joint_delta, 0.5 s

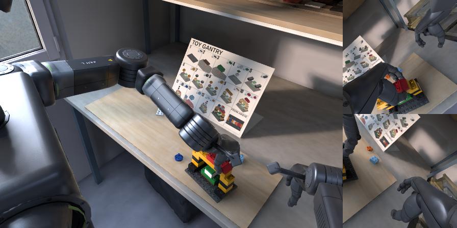R joints 73 44 -85 80 76 -44 4, 583 -205 88, -1 0 -100, 83 55 0, 54, tips 14 12 124, 23 80 125, 6 81 125, -10 40 66, -21 39 59. L joints 80 11 -97 100 40 -86 100, 468 -44 120, 3 -3 -100, -99 -10 -3, 29, tips 16 -22 125, 25 -66 126, 6 -67 125, -10 -43 56, -22 -41 51. Torso joints 353. Base. Camera 73 -343 705, 43 64 -63, 83 -56 0

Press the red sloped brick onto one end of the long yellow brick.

R500500500501499500502499t500500500i500500500m500500500r500500500l500500500 L544571530547547494460523t500510499i498485499m500486500r500501504l500501503 B500500500
